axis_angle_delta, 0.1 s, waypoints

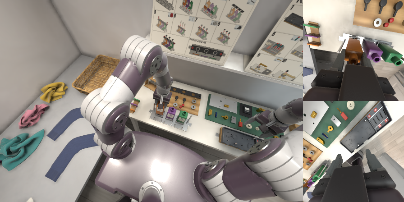R 376 -394 216, 1 1 -100, -53 -85 -1, 74. L 376 103 152, 0 0 -100, 1 -100 0, 49. Base. Camera 5 23 824, 47 19 -86, 36 -93 0

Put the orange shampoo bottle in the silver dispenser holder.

right position: 0.0 0.0 0.0
left position: -0.2 -0.1 -1.1; gripper: 3.8
base: 0.0 0.1 0.0
